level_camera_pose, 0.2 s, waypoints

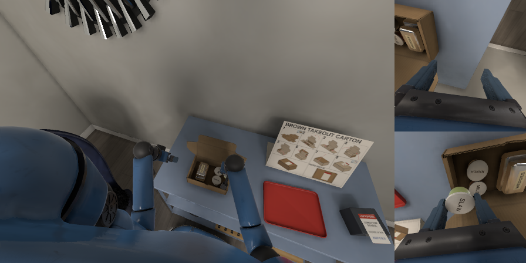R 167 785 332, 8 97 23, -95 1 30, 57. L -159 738 401, 27 90 35, -92 13 37, 94. Base. Head 20 52. Camera 1701, 0 79 61, 100 0 0
R542696333508597523405501530057 L460685350527590535408513537094 B500500500 E500500

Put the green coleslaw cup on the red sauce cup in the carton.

R534697340507597523405500532053
